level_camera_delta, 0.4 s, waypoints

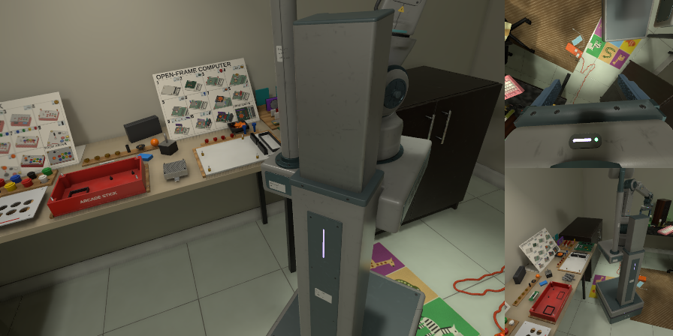R 686 216 605, 0 100 0, -80 0 60, 110. Base. Camera 544, -6 52 85, 99 11 0

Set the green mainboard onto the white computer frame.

R505502501500500501500 B520503648
